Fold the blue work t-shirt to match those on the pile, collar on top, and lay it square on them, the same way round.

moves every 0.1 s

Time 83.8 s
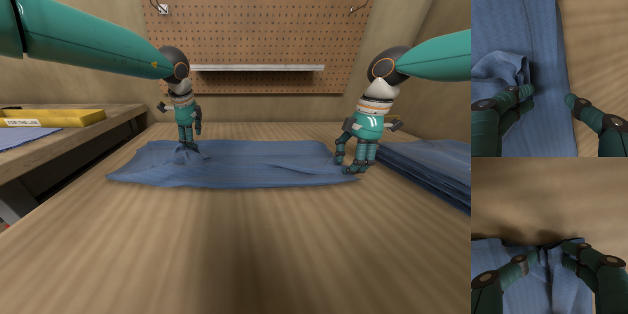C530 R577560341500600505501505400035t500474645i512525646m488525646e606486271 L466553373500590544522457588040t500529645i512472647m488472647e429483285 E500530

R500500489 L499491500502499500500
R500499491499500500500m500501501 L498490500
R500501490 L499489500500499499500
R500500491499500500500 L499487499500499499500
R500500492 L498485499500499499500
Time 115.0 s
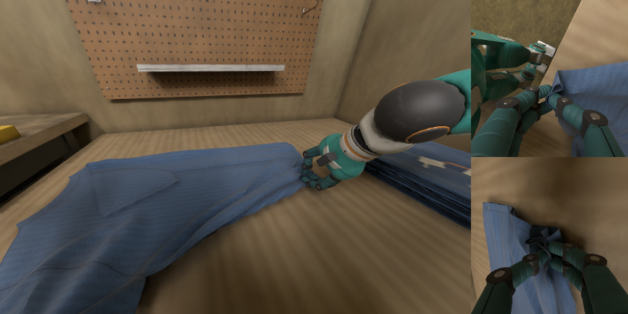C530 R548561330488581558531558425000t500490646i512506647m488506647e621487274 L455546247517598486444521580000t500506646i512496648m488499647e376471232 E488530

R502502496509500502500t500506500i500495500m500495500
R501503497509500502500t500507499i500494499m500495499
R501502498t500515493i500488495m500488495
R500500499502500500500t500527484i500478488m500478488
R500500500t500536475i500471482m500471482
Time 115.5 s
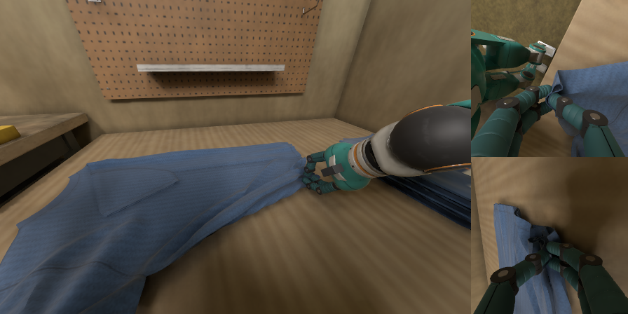C530 R548561329486573567529567432000t500492647i512504648m488504648e623491270 L455546247517598486444521580000t500506646i512496648m488499647e376471232 E488530

hold
Rt500534476
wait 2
R500497499
R501493498
R502488497499500501500
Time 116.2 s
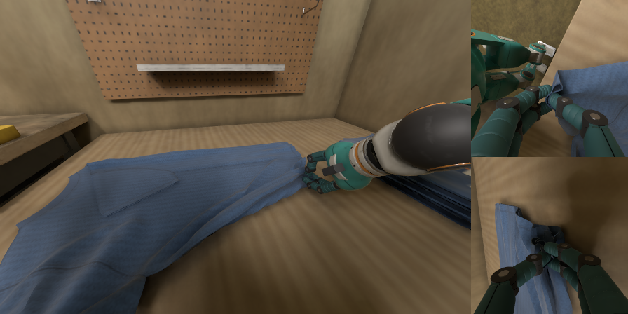C530 R548560329486573567529567432000t500494646i512501646m488504647e623490270 L455546247517598486444521580000t500506646i512496648m488499647e376471232 E488530

R502486494498501501500
R503487492
R504488490499501501500
R506490488499501502500
R508493486
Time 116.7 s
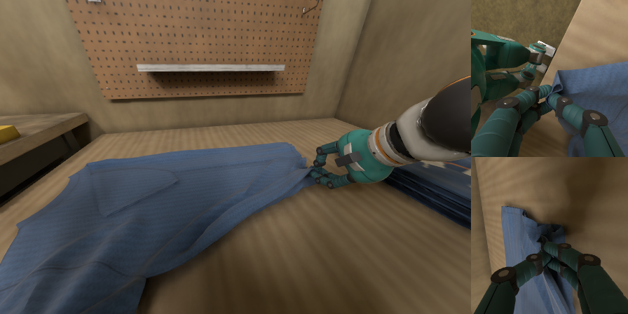C530 R550553324486574565527566430000t500494646i512501646m488503647e627484268 L455546247517598486444521580000t500506646i512496648m488499647e376471232 E488530

R509495484500502501500
R509496482500502501500
R510497482499502502500
R510498482
R509499483500501502500
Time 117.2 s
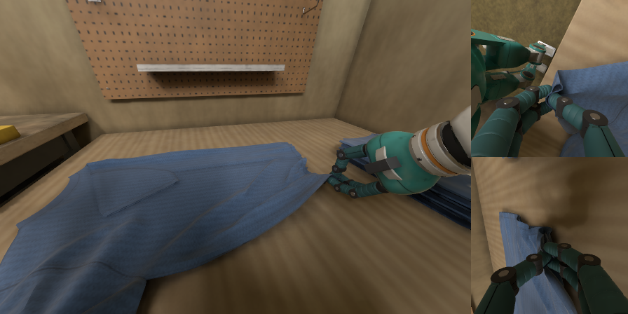C530 R555551315486575565523566429000t500494646i512501646m488503647e632480262 L455546247517598486444521580000t500506646i512496648m488499647e376471232 E488530

R509501483500502502500
R509503483
R509504484499502501500
R507505487
R505505491500501501500
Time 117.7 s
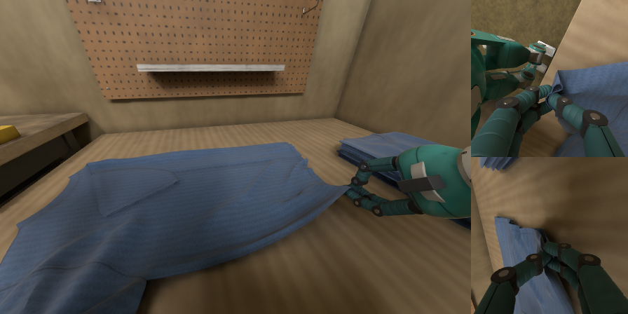C530 R560552306486575565519567428000t500494646i512501646m488503647e635478256 L455546247517598486444521580000t500506646i512496648m488499647e376471232 E488530

R503505492500500501500e506513485
R504504492500501501500e510526472
R506505490e510535463
R507506489500501501500e508534460
R506507490e505525468
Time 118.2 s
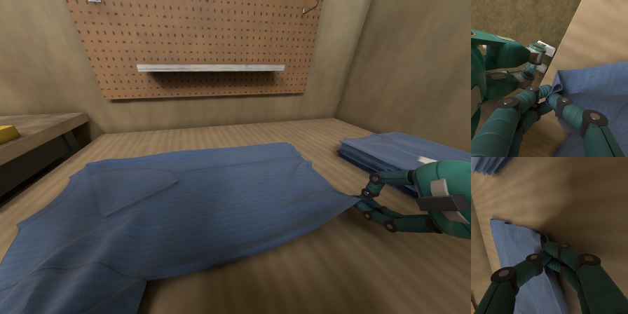C530 R563555301485575565517566427000t500494646i512501646m488503647e639491242 L455546247517597486444521580000t500506646i512496648m488499647e375472232 E488530

R505504495500501501500e502514479
Re501508489
R501501499500501500500
hold
hold
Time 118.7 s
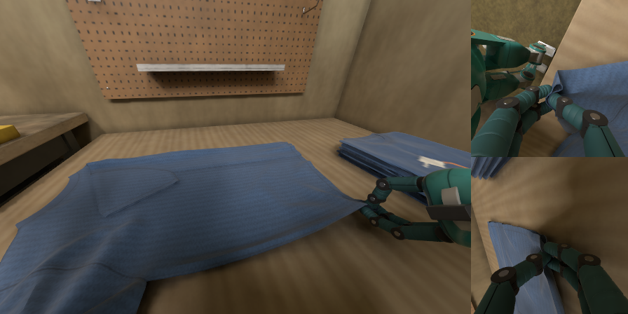C530 R564556300486575565516567427000t500494646i512501646m488503647e640495236 L455546247517598486444521580000t500506646i512496648m488499647e375471232 E488530

hold
Rt500533477
hold
L500499500
R500499501e500502498 L499496501500501501500
R500497502499500500500e499506496 L499491503501501502500
R499495503498500499500e498510496 L499486505501502504500
R498494503497500499500e497511498 L498482507502502505500
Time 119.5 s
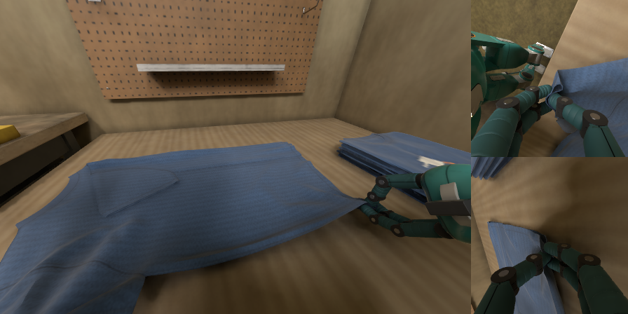C530 R564555300486576564516565426000t500494646i512501646m488503647e640497235 L455543248514598487445519581000t500506646i512496648m488499647e376469234 E488530

R498492505496500499500e497506504 L497478510502503506500
R499493506495500499500 L496477511502503507500
R499492508496500499500 L496477514503503508500
R499492508496500499500 L496478515503504508500
R498493508495500499500 L496480515502504508500e511483513
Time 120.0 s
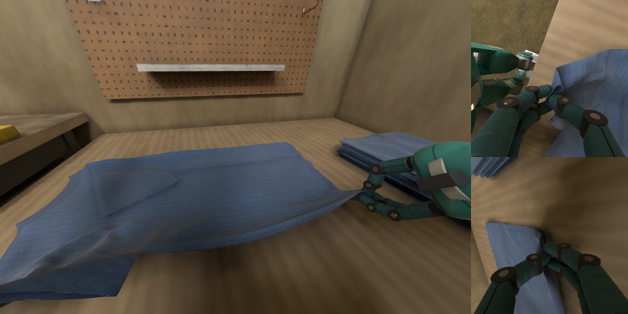C530 R563551303488581558517559421000t500494646i512501646m488503647e638497240 L452531255500600491448507585000t500506646i512496648m488499647e381461240 E488530

R498493508494500499500 L496481516502504508500
R498493508494500499500 L496482518502505507500
R498493510493500498500 L496482520502506506500
R498493511493500498500 L495484522502506506500
R498494511493500499500 L495486523502506506500
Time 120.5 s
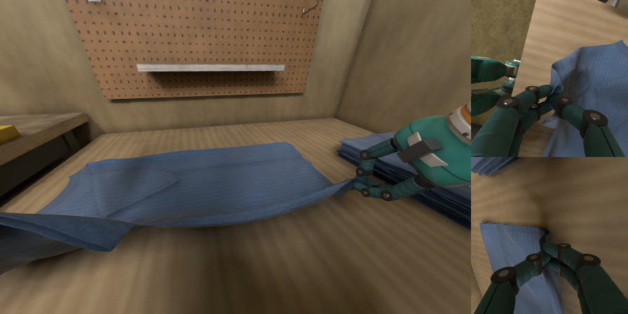C530 R562548308490587548519549415000t500494646i512500646m488503647e635495249 L449521265487599496456498590000t500506646i512496648m488499647e386454246 E488530

R498495510493500499500 L495488523501506506500
R497495511493500499500 L495489524501506506500
R497496512492500498500 L495492525501507505500
R497497512492500498500 L495494525500507503500
R498498512492500498500 L494495526499507502500
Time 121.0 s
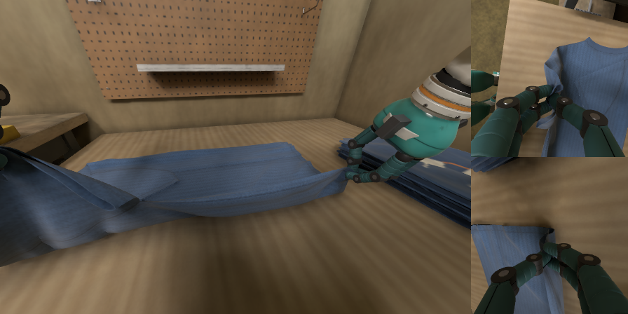C530 R561545314493593535520536409000t500494646i512500646m488503647e631494258 L446516279478598499468494594000t500506646i512496648m488498647e390452250 E488530

R498498511492500498500 L494495526499507503500
R497498512492500499500 L495496526500507503500
R497498512492500499500 L495497527500507502500e507497506
R498499511492500498500 L495499526500507501500
R498500511492500498500i500476485 L494501526499507500500
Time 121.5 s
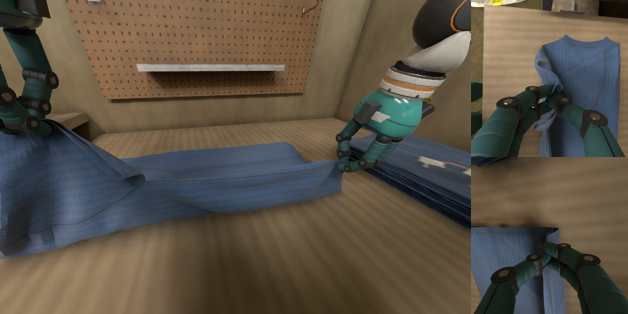C530 R559545320496598520521521404000t500494646i512500646m488503647e624495267 L443514293474597501481494598000t500506646i512496647m488498647e394451254 E488530

R497502511492500498500 L494504526499507499500
R497502511492500498500 L495506527499507498500
R498502510492500498500 L495508526499507498500
R498503509492500498500 L495510525499507498500
R498504509492501498500 L495511524500506497500
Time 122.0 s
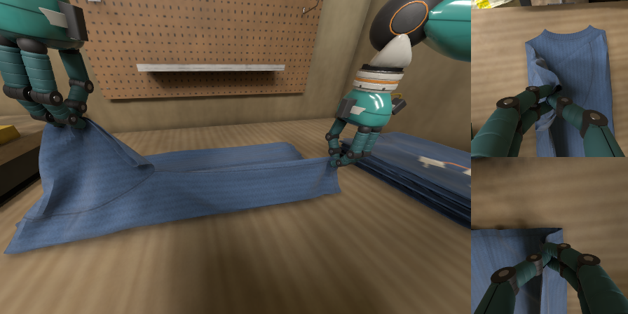C530 R558546325499600505522505402000t500494646i512500646m488503647e616496275 L440518307477597501493497600000t500506646i512496647m488498647e397455257 E488530

R498504509493500498500 L495511523500506497500
R499504509493500498500 L495513523500505497500
R499505508493500499500 L495515522501504497500
R498506507494500499500 L495518521501504496500
R498506506494500498500 L495518520501504496500
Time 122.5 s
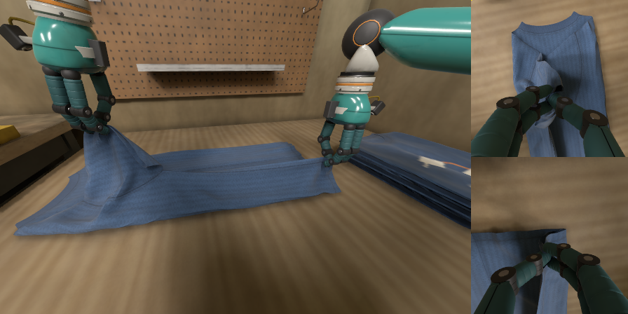C530 R557549329502600492521491403000t500494646i512500646m488503647e608497281 L437526320483599503502497600000t500506646i512496647m488498647e400460260 E488530

R498506506493500498500 L496520519500504496500
R499506506493500498500e487496510 L497520518500504497500
R499507505493500499500e488494510 L497521515500503497500
R499507505494500499500e488495509 L497522514500502496500
R499507504494500498500e487496508 L497523513500502496500
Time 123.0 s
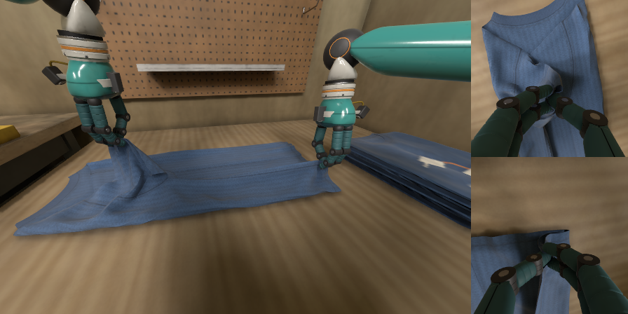C530 R557552332505598479521478405000t500494646i512499646m488503647e601495286 L435537329490599504508497600000t500506646i512496647m488499647e403468263 E488530

R499507504494500498500e487496508 L497524512500503496500
R499507504494500499500e487496508 L498524511500503496500
R500507503494500499500e487497507 L498525510500502496500
R500506503495501499500 L499523508500502497500
R499505502496500499500 L498521506500502498500
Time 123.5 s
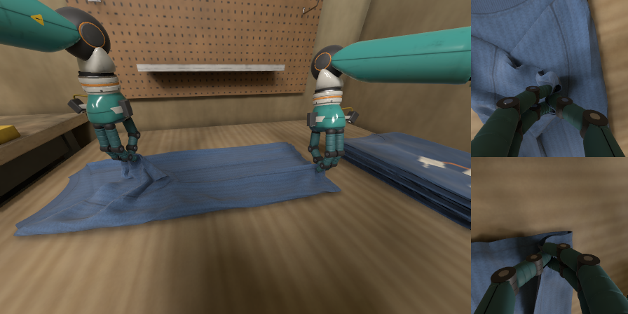C530 R556556333507594468520467408000t500494646i512499646m488503647e594494290 L434550334497600503512497599000t500506646i512496647m488499647e407476265 E488530

R500505500496500499500 L499517504500501498500
R500503501497500499500 L499511503
L500505501
hold
L500500500
